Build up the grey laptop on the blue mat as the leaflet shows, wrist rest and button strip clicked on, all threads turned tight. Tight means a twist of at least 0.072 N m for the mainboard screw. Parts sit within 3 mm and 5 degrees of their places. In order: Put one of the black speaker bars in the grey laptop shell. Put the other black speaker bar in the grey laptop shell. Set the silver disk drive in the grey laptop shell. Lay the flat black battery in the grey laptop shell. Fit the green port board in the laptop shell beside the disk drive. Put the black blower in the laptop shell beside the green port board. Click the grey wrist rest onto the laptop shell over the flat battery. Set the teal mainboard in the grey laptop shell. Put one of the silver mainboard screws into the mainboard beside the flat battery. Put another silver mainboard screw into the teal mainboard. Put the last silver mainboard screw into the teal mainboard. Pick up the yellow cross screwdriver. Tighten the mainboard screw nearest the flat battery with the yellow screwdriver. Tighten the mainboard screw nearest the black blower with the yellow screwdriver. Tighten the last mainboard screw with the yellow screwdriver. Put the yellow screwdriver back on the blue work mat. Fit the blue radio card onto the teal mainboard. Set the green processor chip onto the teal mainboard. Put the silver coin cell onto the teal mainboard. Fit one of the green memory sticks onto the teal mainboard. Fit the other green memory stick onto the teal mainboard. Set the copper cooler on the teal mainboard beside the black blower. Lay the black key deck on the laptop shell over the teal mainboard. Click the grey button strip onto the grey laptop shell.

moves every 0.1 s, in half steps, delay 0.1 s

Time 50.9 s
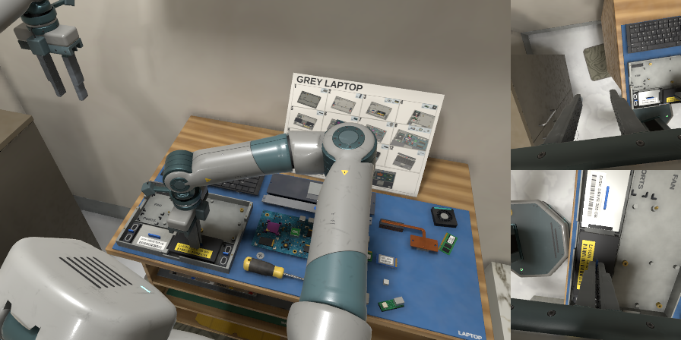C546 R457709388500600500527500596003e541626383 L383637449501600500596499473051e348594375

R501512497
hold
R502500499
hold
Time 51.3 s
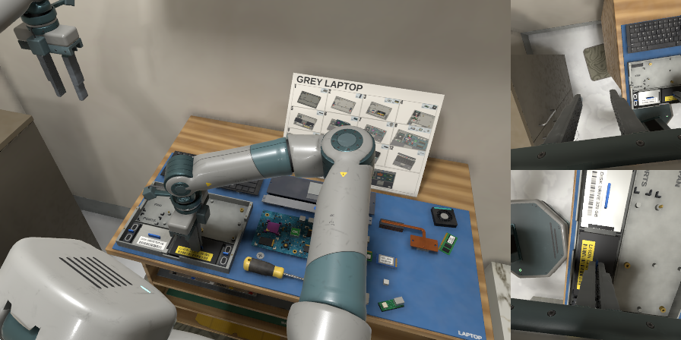C546 R457712388500600500527500596003e541628383 L383637449501600500596499473051e348594375

hold
R501498497500500500511
hold
hold
hold
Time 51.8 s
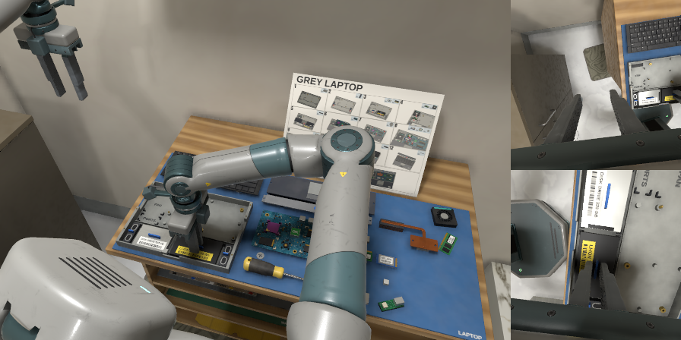C546 R457712388500600500527500596014e540628383 L383637449501600500596499473051e348594375

R503482498
R503452498
R514424495500506500500
R529410490500516500500
R560422478500536500500
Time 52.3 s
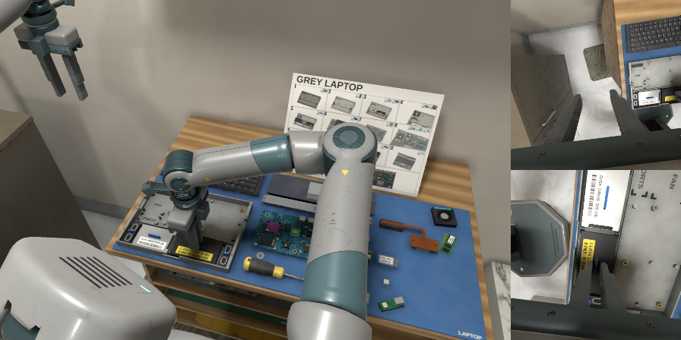C546 R458707388500600500528500596014e541625383 L383637449501600500596499473051e348594375

R592450468500556500500e593460458
R619480462500574500516e615476448
R635500456500584500500e625488439
R640506453500588500500e633496429
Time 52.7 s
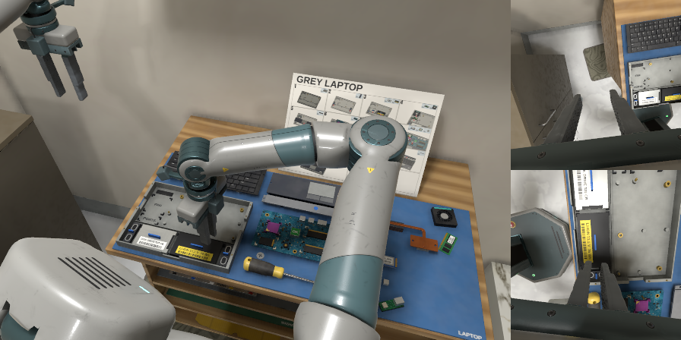C546 R469697385500600500551500586031e553617377 L383637449501600500596499473051e348594375

R641508452500588500500e632502420
R641508452497588499500e630506411
R641508452497590499500e626510401
R641510452499590498500e624516394
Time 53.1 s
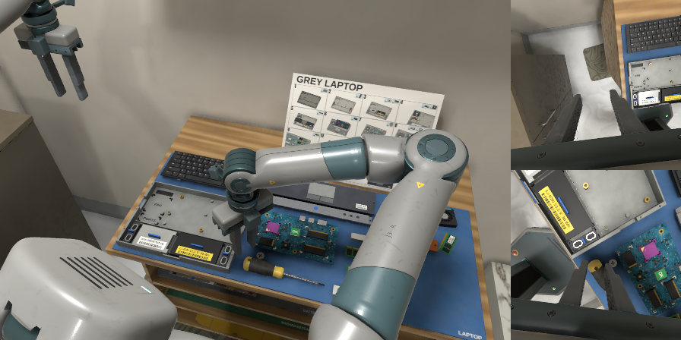C546 R492698378499600501585500553030e575617365 L383637449501600500596499473051e348594375

R641510452499590498500e621522383
R641510455499588498500e614526376
R640510453499588498500e607528366
R640510453499588498500e600530356
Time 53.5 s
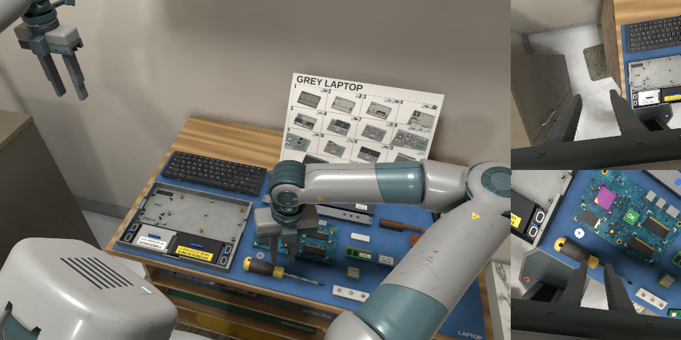C546 R514700371499600500600501506030e595620347 L383636449501600500596499473051e348594375

R640508453499588498500
R640508453499588498500
R640508453499588498500
R640510453499588498500
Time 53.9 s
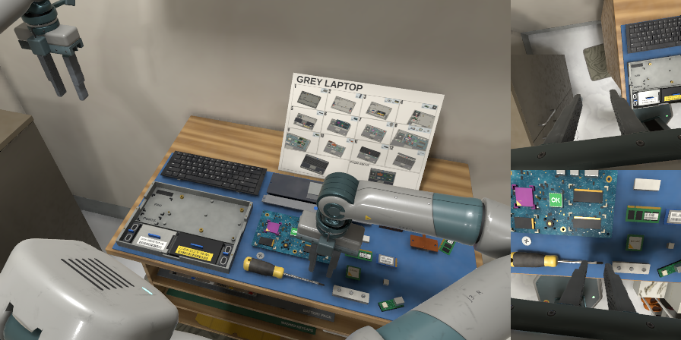C546 R536702364499600500591501459030e611625323 L383637449501600500596499473051e348594375

R641508455499588498500
R640508453501588497500
R638508454501588497500
R626508457501580497500
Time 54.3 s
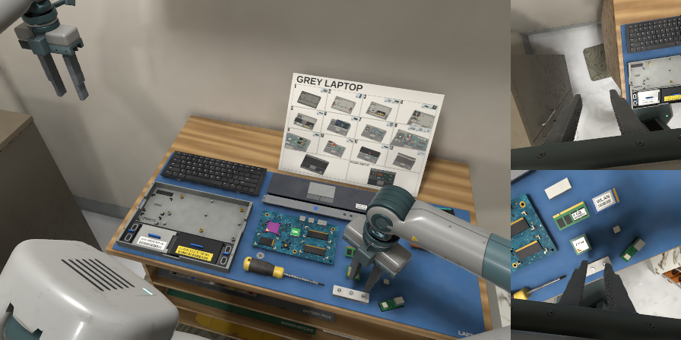C546 R559703357499600500561501421030e619634297 L383636449500600500596499473051e348594376

R603506463499566498500
R572504475499544498500
R539502486499524498500
R515500494
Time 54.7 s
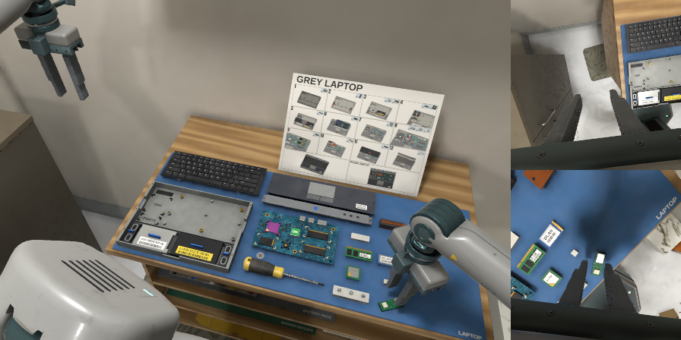C546 R577705352499600500526500404030e621641278 L383636449500600500596499473051e348594376

R503498498
hold
hold
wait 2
R494498499
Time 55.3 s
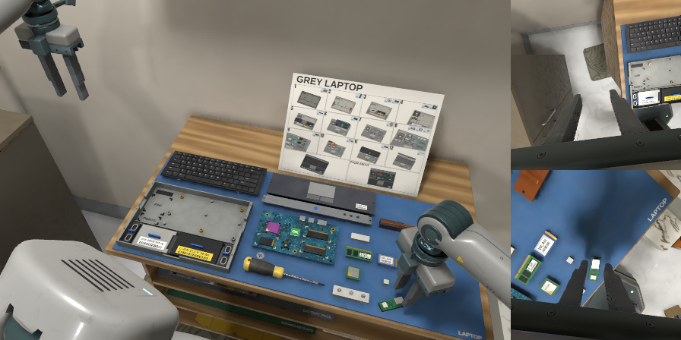C546 R579705351500600500522500402030e621642277 L383636449500600500596500473051e348594376

hold
hold
hold
hold
R499516498500502500500
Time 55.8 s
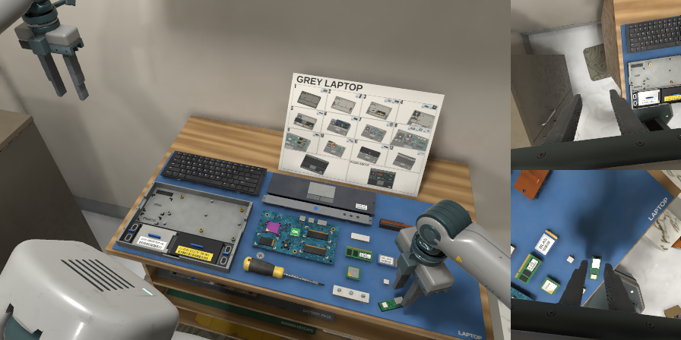C546 R579705351500600500522500402030e621642277 L383636449500600500596500473051e348594376

R499534498
R499546498
R499542498
R499528498
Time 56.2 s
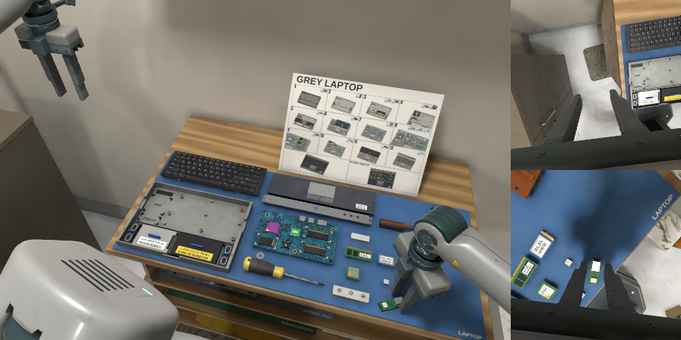C546 R579710351500600500521500402030e621642277 L383636449500600500596500473051e348594376

R498514497502500499500
hold
hold
R499498498
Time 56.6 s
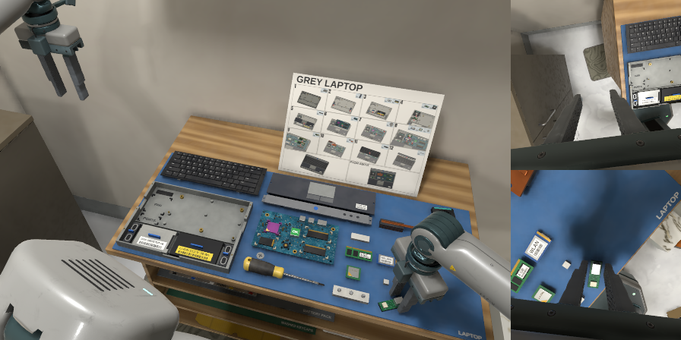C546 R579713351500600500521500402030e621643277 L383636449500600500596500473051e348594376

R499498498500500500478
hold
hold
hold
